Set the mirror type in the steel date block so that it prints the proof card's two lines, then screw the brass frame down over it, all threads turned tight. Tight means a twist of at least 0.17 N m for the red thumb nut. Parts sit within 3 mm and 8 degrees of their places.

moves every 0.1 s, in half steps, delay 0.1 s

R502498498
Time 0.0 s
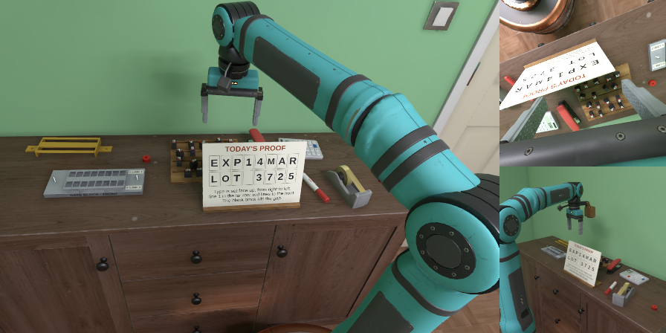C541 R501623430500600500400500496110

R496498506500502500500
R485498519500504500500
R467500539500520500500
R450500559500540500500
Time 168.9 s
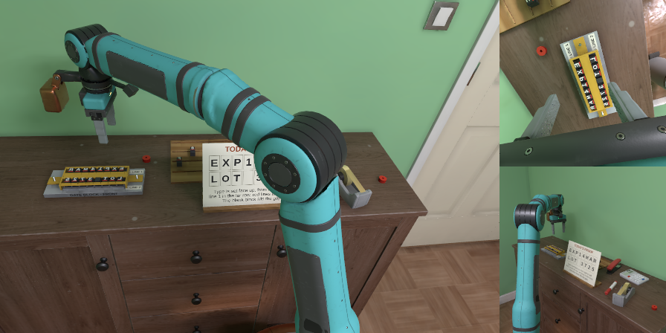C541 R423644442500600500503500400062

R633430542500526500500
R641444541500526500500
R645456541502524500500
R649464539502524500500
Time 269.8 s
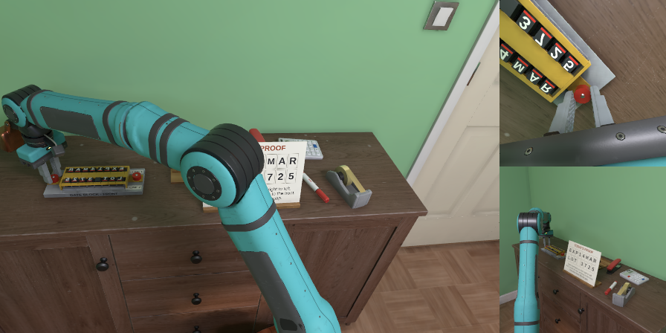C541 R380683432500600500460500408024

R502496499500490500500
hold
hold
R501496497500504500500
R501496497500510500500
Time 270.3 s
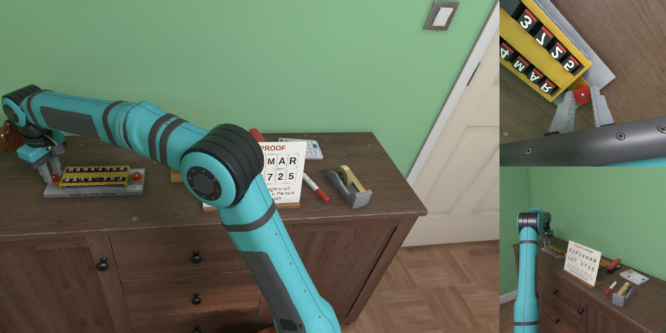C541 R380683432500600500462500407024

R501496497500512500500
hold
hold
hold
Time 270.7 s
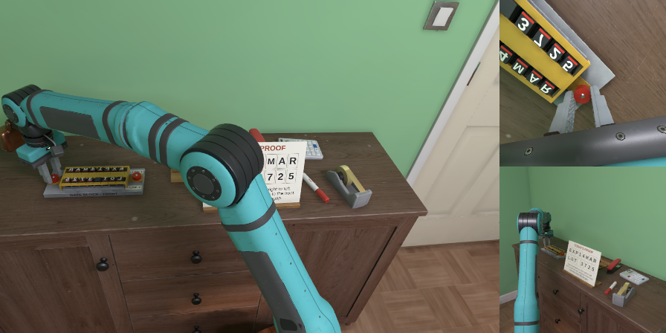C541 R380683432500600500459500409024

R502496499500502500510
R502496499500502500504
hold
hold
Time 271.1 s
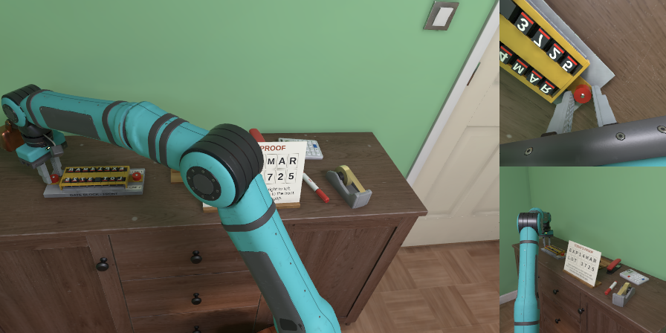C541 R380682432500600500458500409028

R503494497
R503478496
R508462498501496502500
R539450504501480502500
R575452509500458500503
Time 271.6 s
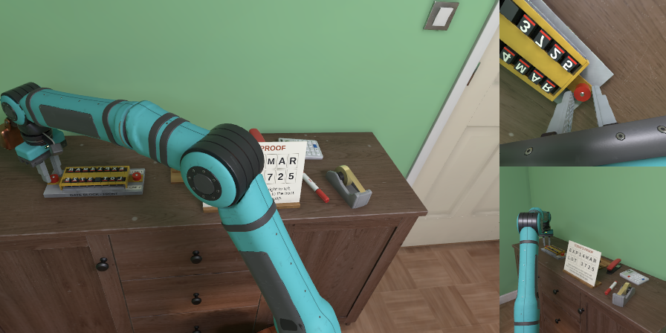C541 R380680432500600500458500409028

R603464512500436500500
R611478514500424500500
R612490514500416500500
R612494513500414500500
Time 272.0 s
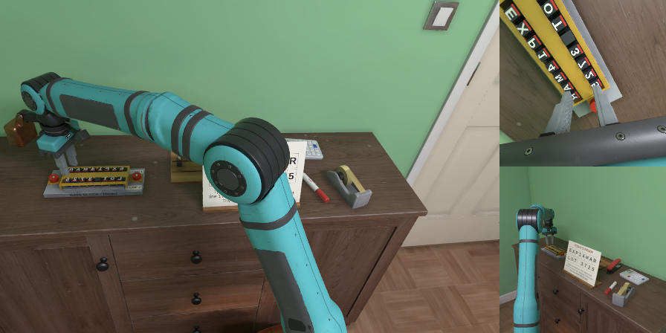C541 R395674434500600500488500401031

R614496515500412500500
R611496514500414498500
R610498514501414498500
R606500512501418498500
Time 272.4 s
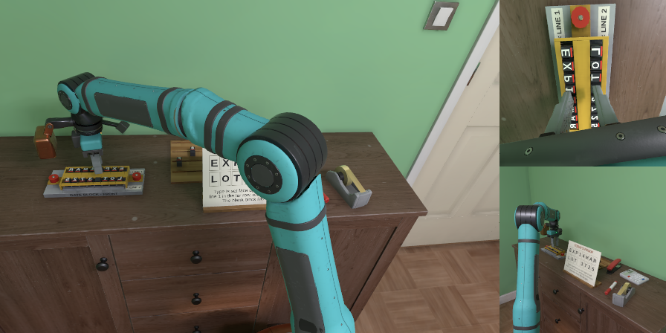C541 R411674436499600500533500406031

R598504511500430500500
R586508510500446500500
R565514507500466500500
R542516505501482499500
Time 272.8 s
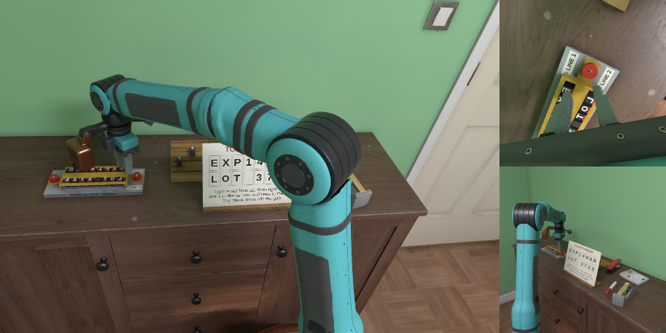C541 R431675439499600500574500433031

R523512502
R510504500
R504498499500500500500
hold
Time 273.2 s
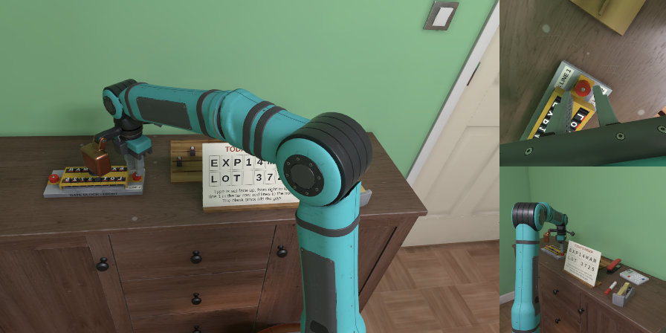C541 R436677440500600500579500439031

hold
R502506499500500500497
R500514497
R500522497
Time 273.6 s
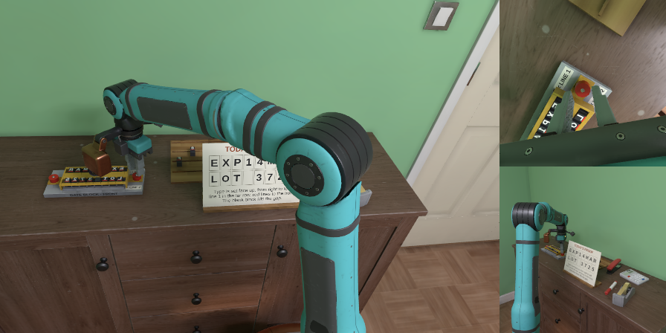C541 R436677440500600500579500439028

R500522497
R502518499
R502512499
R502506499
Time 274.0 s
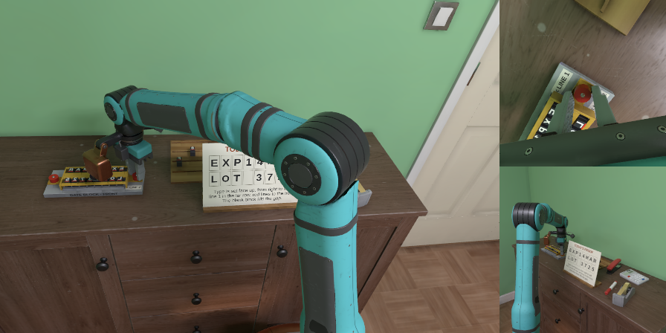C541 R436682440500600500579500439028

hold
hold
hold
R502498499500502500472
hold
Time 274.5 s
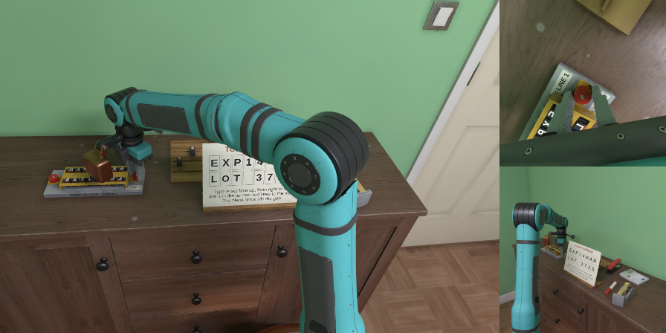C541 R436683440500600500579500439028

hold
R502498499500500500500
hold
R502498499500504500500
R502498499500510500500
R502498499500514500500
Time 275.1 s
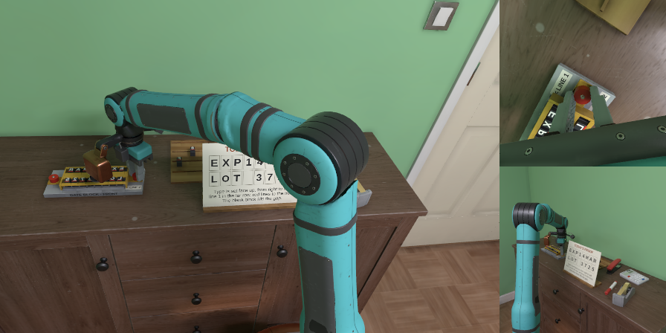C541 R436683440500600500579500438023

R502498499500516500500
R502498499500516500500
R502498499500514500500
R501498499500514500500
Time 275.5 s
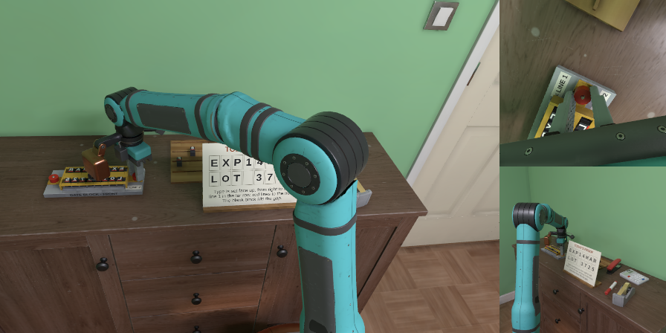C541 R436683440500600500573500432023

R501498499500514500500
R501498499500516500500
R501496499500516500500
R501496499500516500500
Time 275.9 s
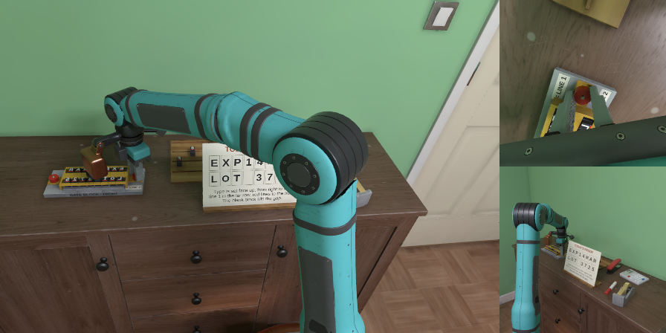C541 R436683440500600500567500426023

R501496498502516501500
R501496498502524501500
R501496498502532501500
R501496498500532500500
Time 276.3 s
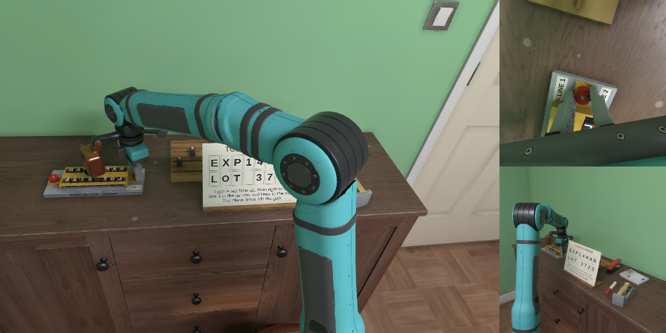C541 R436683440500600500558500419022

R501496498500524500500
R501496498500518500500
R501496498500516500500
R501496498500516500500
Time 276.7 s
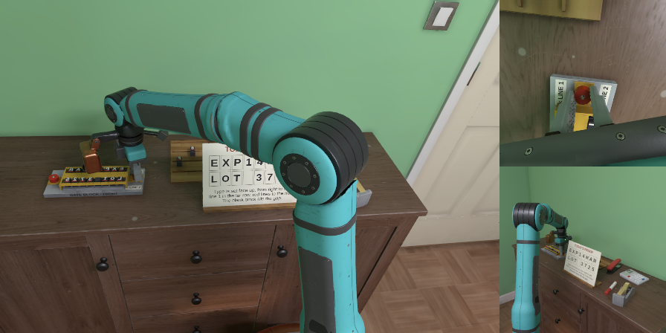C541 R436683440500600500547500412022

R501496498500516500500
R501496498500516500500
R503496499500516500500
R503496499500516500500
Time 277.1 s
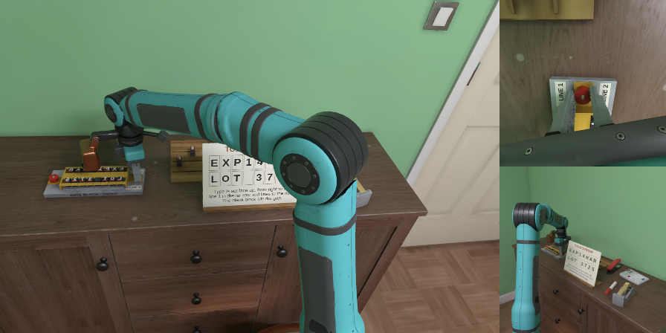C541 R436683440500600500538500408022

R503496499500514500500
R503496499500514500500
R501496498500516500500
R501496498500516500500
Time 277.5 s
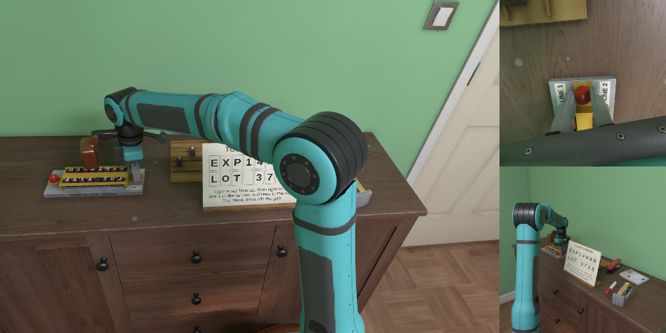C541 R436683440500600500532500405022

R501496498500516500500
R502496499500516500500
R502496499500500500500
hold
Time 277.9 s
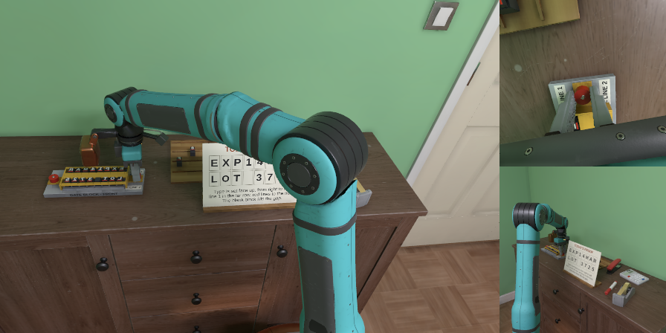C541 R436683440500600500522500403022

hold
hold
hold
R502496499500504500500
R500496498500510500500
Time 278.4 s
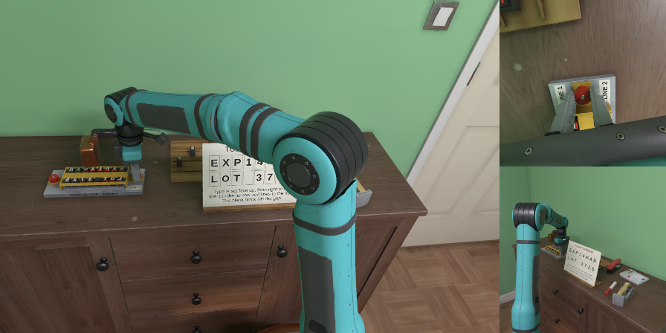C541 R436683440500600500525500403022

R500496498500512500500
hold
hold
hold
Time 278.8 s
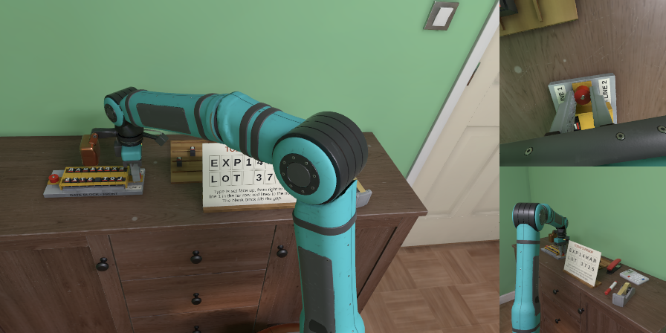C541 R436683440501600500521499402022

R502496498500516500500
R502496498500526500500
R502496498500526500500
hold
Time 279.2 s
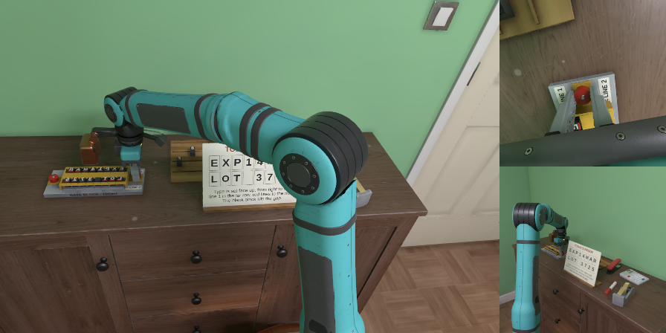C541 R436683440501600500517499401022

hold
hold
R502496498500502500510
R502496498500502500506
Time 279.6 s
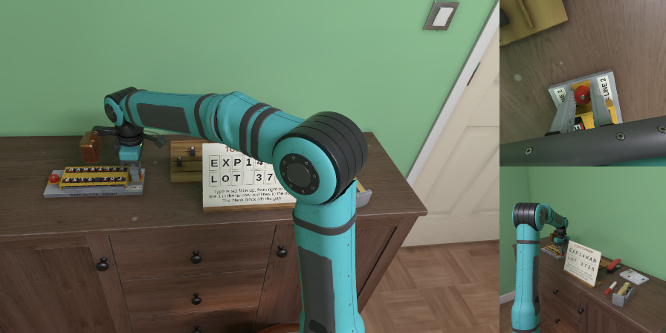C541 R436683440501600500508499400022

hold
hold
R500496498
R500482498
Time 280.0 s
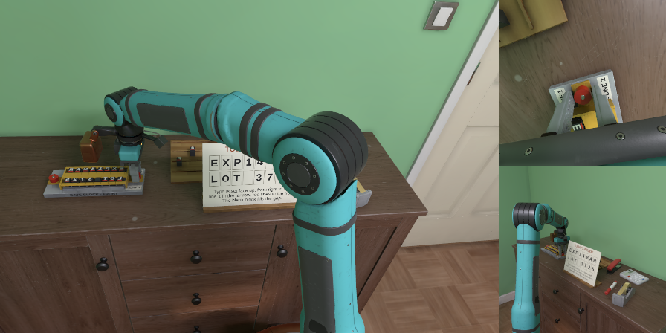C541 R436683440501600499507499400028

R502464498
R502430498
R502402498
R502376494
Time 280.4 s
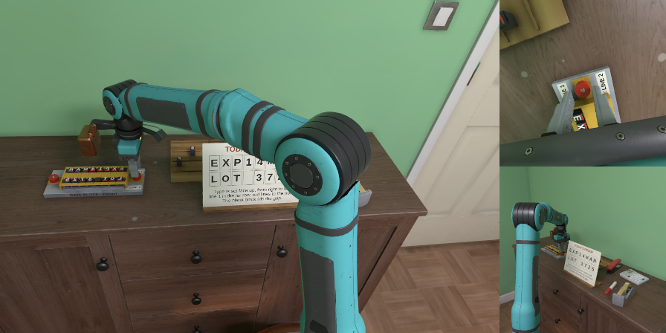C541 R436676440501600499507499400028

R503362488502498500540
R506364472502498500540
R507378458500498500540
R511418441500498500522
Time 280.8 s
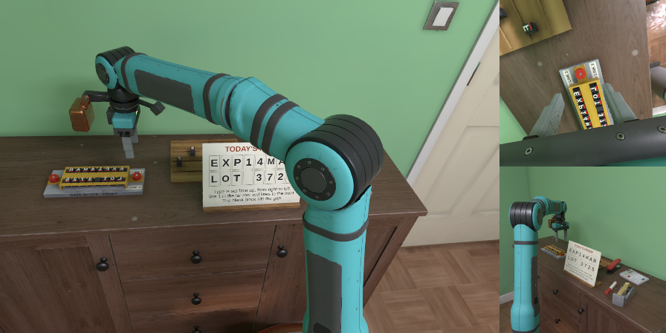C541 R436656438500600500508500400058

R512454433
R511484439
R508494455
R504498474
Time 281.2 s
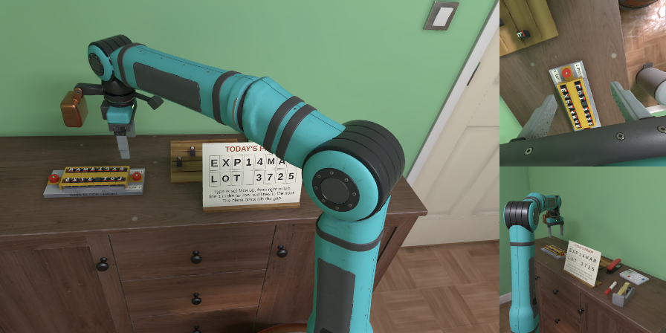C541 R438646427500600500509500400080

hold
hold
hold
hold
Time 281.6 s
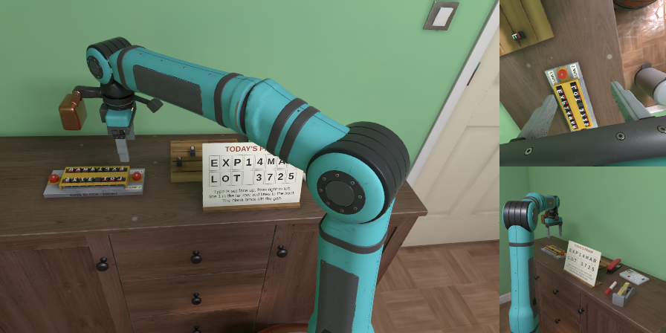C541 R438646425501600500509500400080

hold
hold
hold
hold
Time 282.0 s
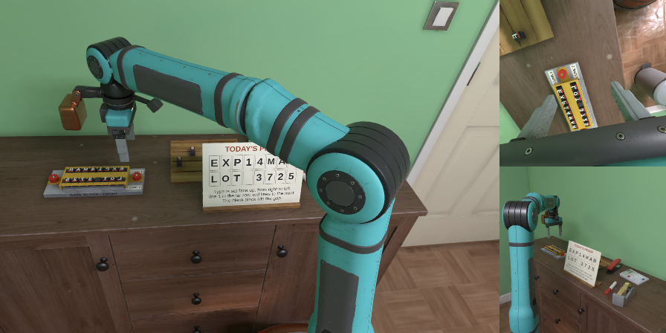C541 R438646425501600500509500400080

hold
hold
hold
hold
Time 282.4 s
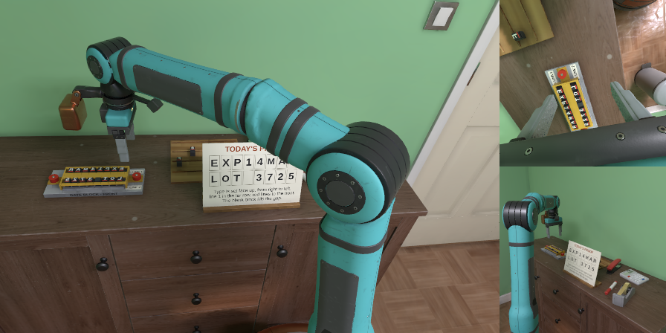C541 R438646425501600500509500400080

done
